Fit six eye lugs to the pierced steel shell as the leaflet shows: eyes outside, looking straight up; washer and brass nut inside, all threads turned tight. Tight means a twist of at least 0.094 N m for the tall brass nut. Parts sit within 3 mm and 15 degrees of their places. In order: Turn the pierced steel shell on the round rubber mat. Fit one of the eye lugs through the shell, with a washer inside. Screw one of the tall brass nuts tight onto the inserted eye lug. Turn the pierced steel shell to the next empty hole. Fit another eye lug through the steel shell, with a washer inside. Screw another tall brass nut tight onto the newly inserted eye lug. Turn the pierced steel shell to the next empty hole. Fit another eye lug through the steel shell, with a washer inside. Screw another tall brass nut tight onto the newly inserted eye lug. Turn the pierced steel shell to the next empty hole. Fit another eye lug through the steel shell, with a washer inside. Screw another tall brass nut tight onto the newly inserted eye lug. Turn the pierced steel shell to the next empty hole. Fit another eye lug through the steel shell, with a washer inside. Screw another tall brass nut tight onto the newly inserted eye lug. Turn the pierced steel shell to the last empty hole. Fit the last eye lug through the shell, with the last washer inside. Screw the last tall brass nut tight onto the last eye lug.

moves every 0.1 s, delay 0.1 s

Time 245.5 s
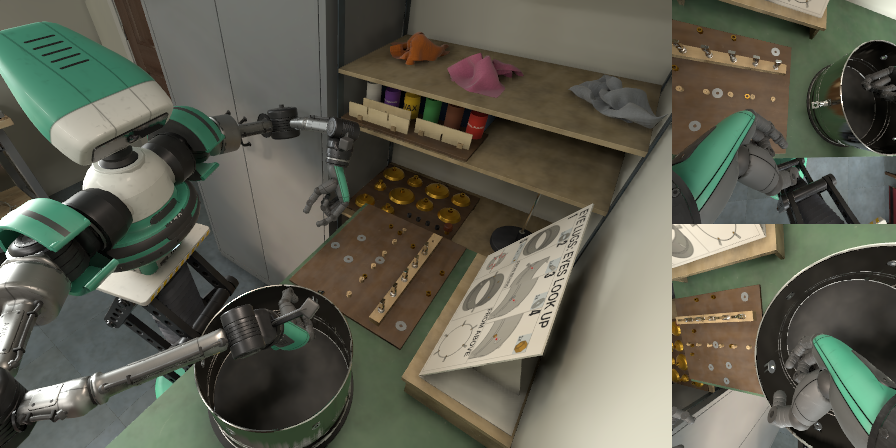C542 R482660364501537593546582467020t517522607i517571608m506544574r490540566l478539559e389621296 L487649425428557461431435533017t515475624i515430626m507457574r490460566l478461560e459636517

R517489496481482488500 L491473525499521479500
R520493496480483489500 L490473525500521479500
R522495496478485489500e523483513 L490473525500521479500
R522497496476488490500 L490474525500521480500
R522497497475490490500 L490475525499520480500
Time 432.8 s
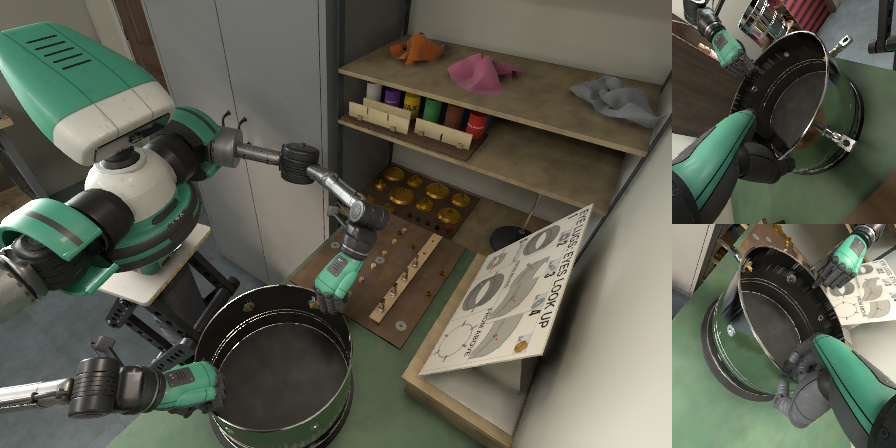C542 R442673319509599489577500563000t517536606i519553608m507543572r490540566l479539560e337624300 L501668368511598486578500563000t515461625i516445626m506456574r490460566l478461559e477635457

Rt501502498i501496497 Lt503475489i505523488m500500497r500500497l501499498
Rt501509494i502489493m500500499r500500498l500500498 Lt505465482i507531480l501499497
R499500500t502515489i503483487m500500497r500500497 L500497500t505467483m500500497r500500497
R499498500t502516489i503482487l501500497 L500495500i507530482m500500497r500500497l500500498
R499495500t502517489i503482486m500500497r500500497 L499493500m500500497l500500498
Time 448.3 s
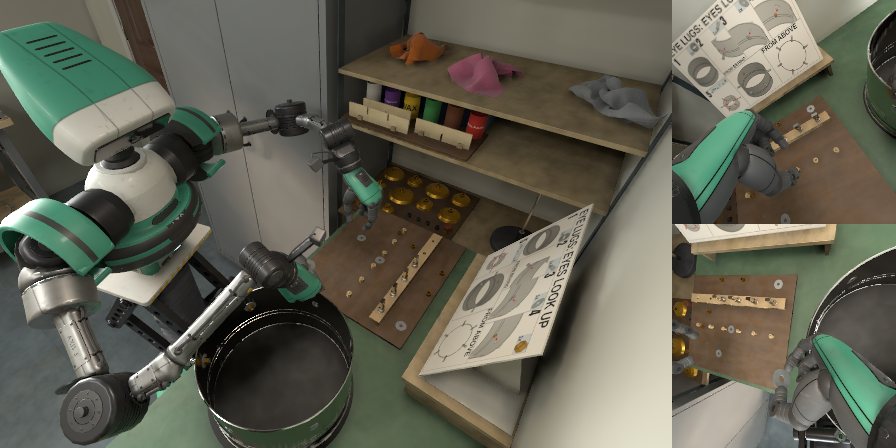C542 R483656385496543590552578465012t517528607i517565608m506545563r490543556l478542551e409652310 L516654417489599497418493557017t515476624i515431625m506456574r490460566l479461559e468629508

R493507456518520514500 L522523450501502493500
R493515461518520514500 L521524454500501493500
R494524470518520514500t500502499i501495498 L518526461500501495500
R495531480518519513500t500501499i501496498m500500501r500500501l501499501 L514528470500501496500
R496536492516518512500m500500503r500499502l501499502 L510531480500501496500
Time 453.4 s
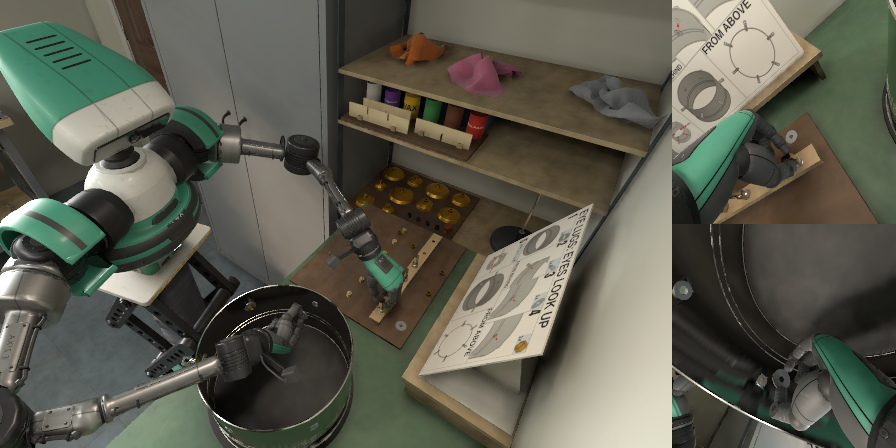C542 R480679372545500589500600500012t517527607i517565608m506544567r490541560l479540555e383634294 L530690388501600500420500560002t515465625i516440626m506456575r490460566l478461559e476643480

Lt500495500i501506500
Lt500497499i501504499
Lt500492497i501509497m500500498r500500499l501500499
Lt501486494i502514494m500500497r500500497l501500497
Lt502485494i502514494m500500497
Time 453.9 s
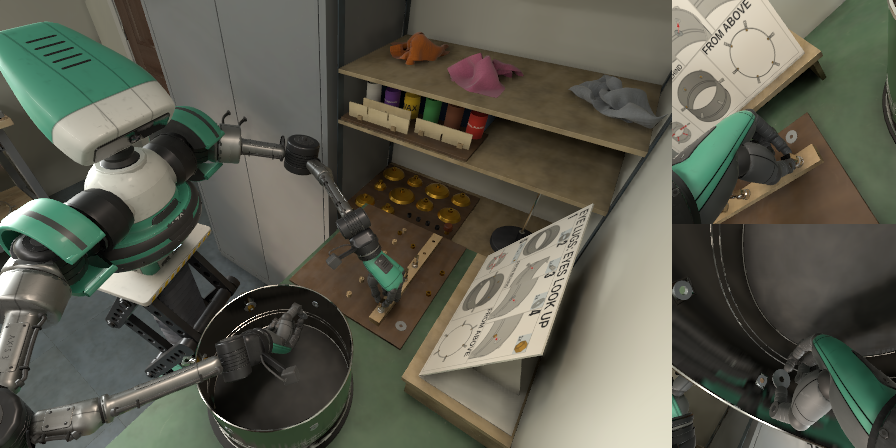C542 R480679372545500589500600500012t517527607i517565608m506544567r490541560l479540555e383634294 L530690388501600500420500560000t515463625i516444626m506456574r490460565l479461559e476643480

Lt503484494i503514494m500500497r500500497
Lt502488496i502510496m500500497r500500497l500500498
Lm500500497l500500498
Lm500500497r500500497l500499498
Lm500500497l500499498
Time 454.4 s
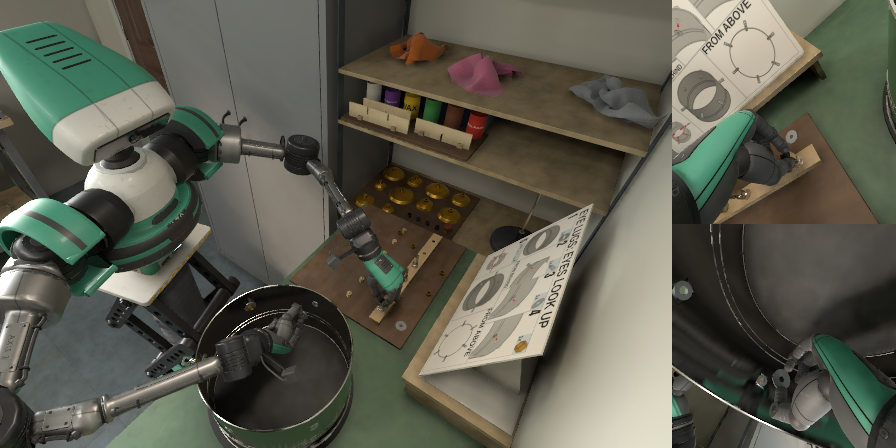C542 R481679372545500589500600500012t517527607i517565608m506544567r490541560l479540555e383634294 L530690388501600500420500560000t515461624i517446625m506456569r491460560l479460555e476643480

Lm500500497r499499497l500499498
L499497500
L499493501500500501500t503488496m500500497l500499498
L500490501500499502500r500499499
L499487501499498505500
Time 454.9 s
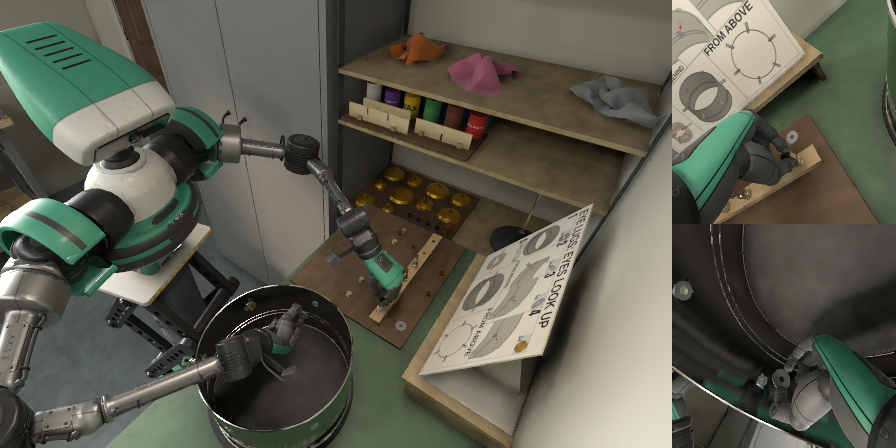C542 R481679372545500589500600500012t517527607i517565608m506544567r490541560l479540555e383634294 L530688388500600500420500560000t515461624i517446625m506456564r490459557l478459552e476643480

L498485500498496509500m500499499r500499499
L498483501497494514500
L498484502496492519500
L497484503495491523500
L496486503494490526500
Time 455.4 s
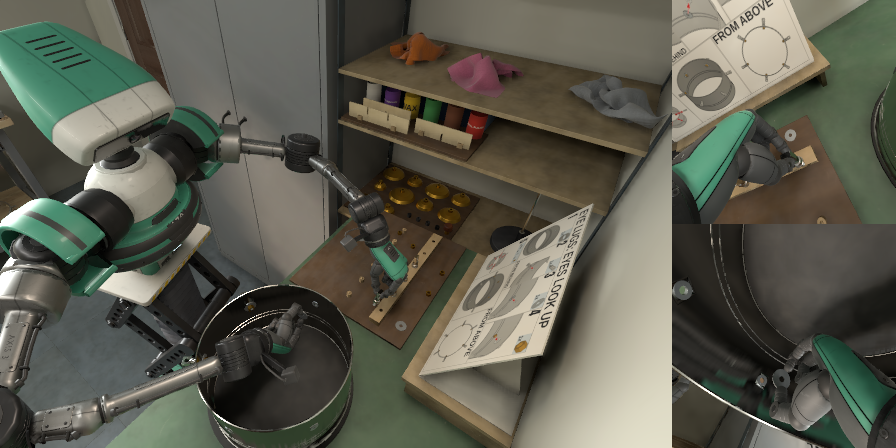C542 R480679372545500589500600500012t517527607i517565608m506544567r490541560l479540555e383634294 L528681388477597494416483552000t515461624i517446625m506455563r490458556l478458551e476640478

L495487504494489527500
L494490505494489527500e501497492
L492493507495489527500
L491496509495488526500
L489499510496486525500
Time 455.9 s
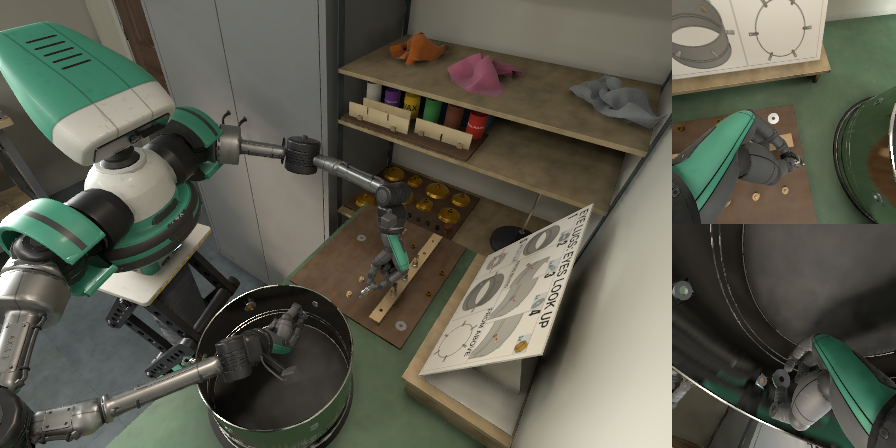C542 R480679372545500589500600500012t517527607i517565608m506544567r490541560l479540555e383634294 L523675390438574475424449540000t515461624i517446625m506455563r490458556l478458551e477639474

L488501512498484524500
L487502512499483523500t503487496i501512496r500499499
L486503512500481523500t504486495
L485503512500480523500i502513495
L485502513500480522500
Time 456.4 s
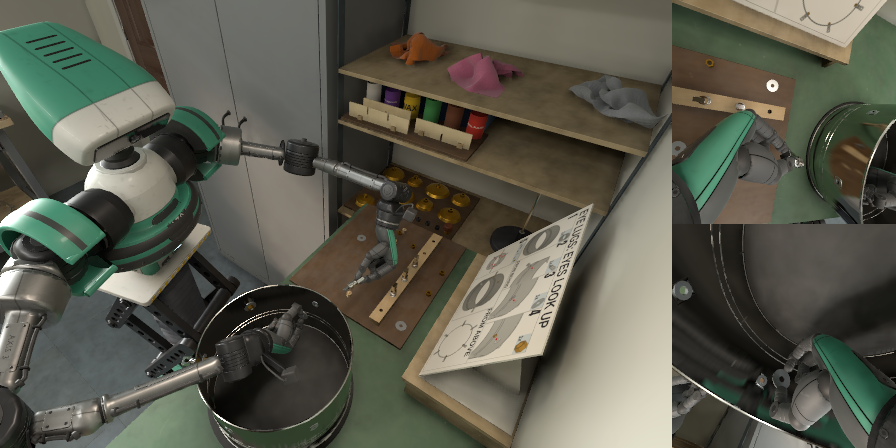C542 R481679372545500589500600500012t517527607i517565608m506544567r490541560l479540555e383634294 L516675395425543450442421521000t516460624i516446625m506455563r490457556l478458551e475645480

L484503513501481522500e491509527
L484502512501481522500
L484502512501481522500
L484502512501480522500
L483503509501482521500
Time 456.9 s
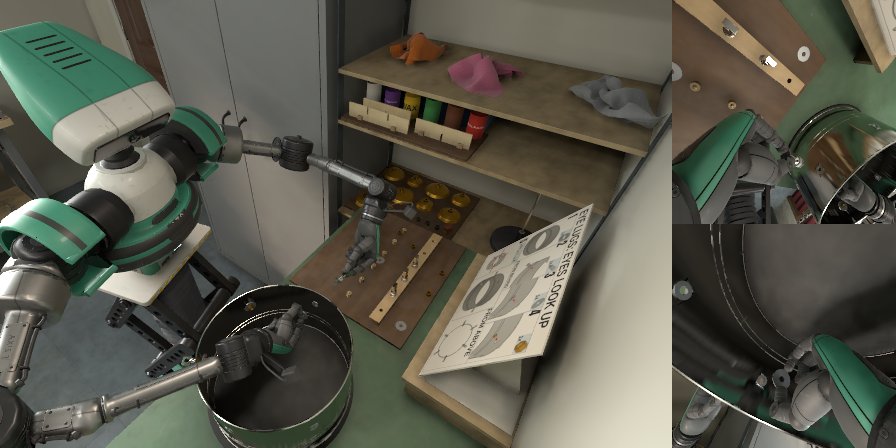C542 R480679372545500589500600500012t517527607i517565608m506544567r490541560l479540555e383634294 L509675400436515425472404504000t516460624i516446625m506455563r490457556l478458551e470650494

L484503505501484518500
L485504500500488514500
L486506494500491510500
L487506489500494507500
L489506487
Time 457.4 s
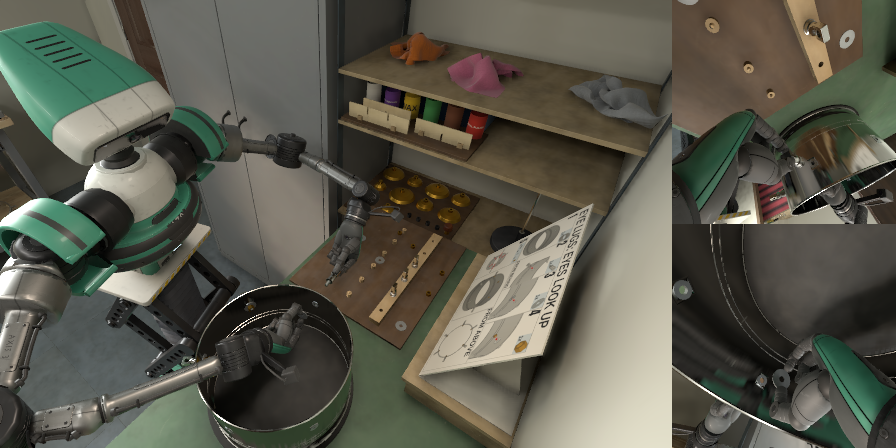C542 R480679372545500589500600500012t517527607i517565608m506544567r490541560l479540555e383634294 L501677400453501411498400500000t516460624i516446625m506455563r490457556l478458551e464654504

L492505488
L495504491t501487495
L497502495
L499501498
hold
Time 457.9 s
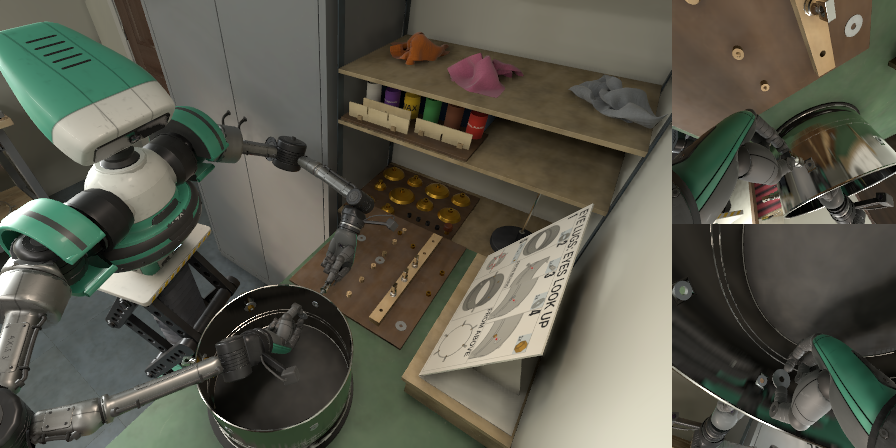C542 R480679372545500589500600500012t517527607i517565608m506544567r490541560l479540555e383634294 L498679395454500411500400500000t516460624i516446625m506455563r490457556l478458551e464656502

hold
hold
L501497496501499499500
L502494493502499499500
L501494492503499499500
L499497493503499499500
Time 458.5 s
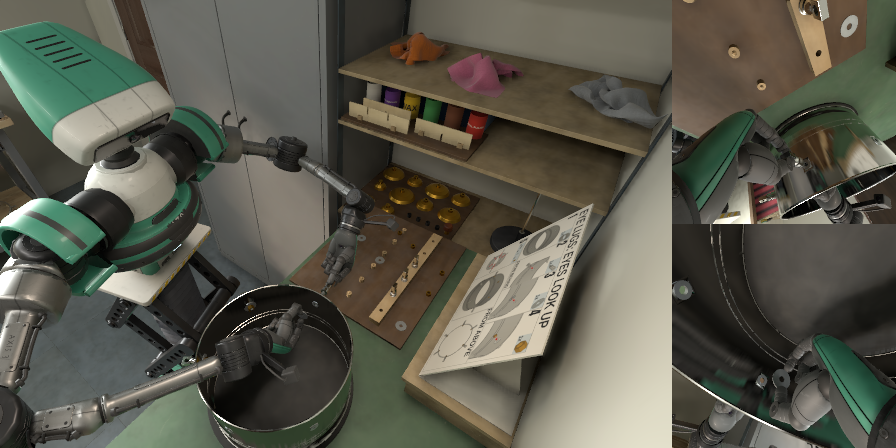C542 R480679372545500589500600500012t517527607i517565608m506544567r490541560l479540555e383634294 L499678393455502411499400498000t516460624i516446625m506455563r490457556l478458551e464656501

L497499494
L496500496
hold
hold
L500500500
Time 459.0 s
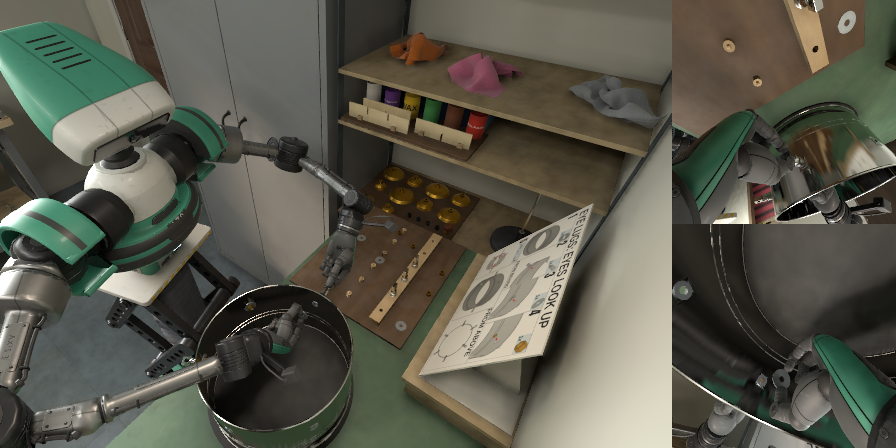C542 R480679372545500589500600500012t517527607i517565608m506544567r490541560l479540555e383634294 L498678391456504410499400496000t516460624i516446625m506455563r490457556l478458551e465655500

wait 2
L498501499
L497502498
L496502497
L496502497
L495502496
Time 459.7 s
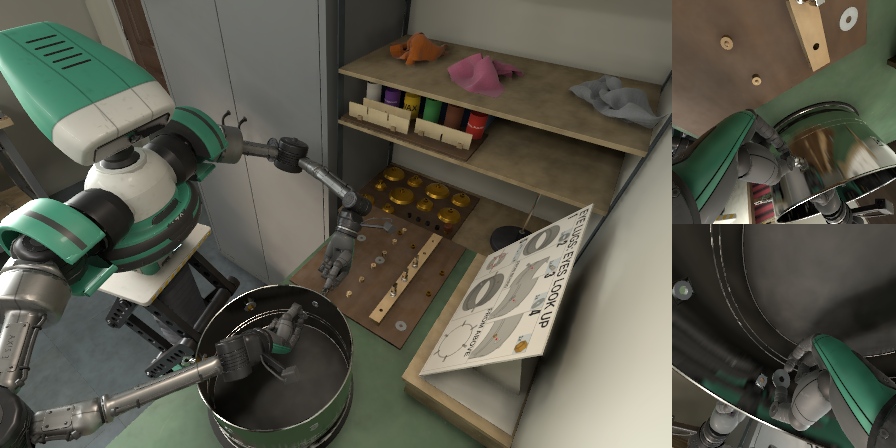C542 R480679372545500589500600500012t517527607i517565608m506544567r490541560l479540555e383634294 L497678390456504410498400496000t516460624i516446625m506455563r490457556l478458551e465656500

L496501496
L497500496
L498499497
hold
L500500500500500499500
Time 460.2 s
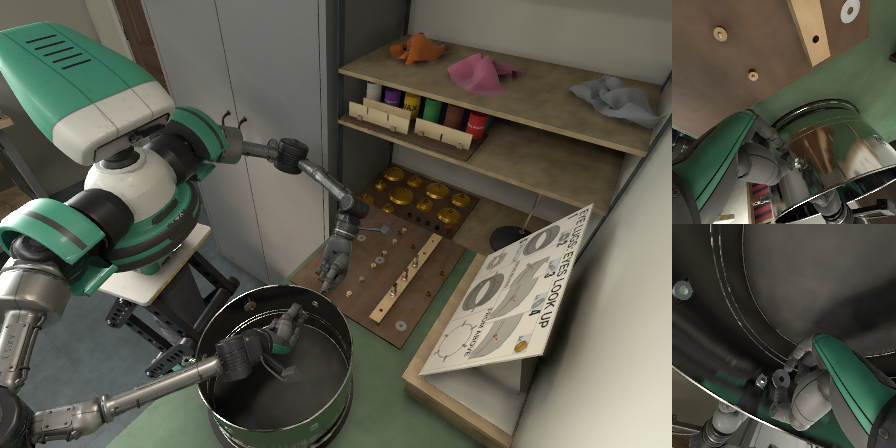C542 R480679372545500589500600500012t517527607i517565608m506544567r490541560l479540555e383634294 L495679388456504410499400496000t516460624i516446625m506455563r490457556l478458551e465656499

L500500500
hold
hold
L499499498
L498499496
L498499495
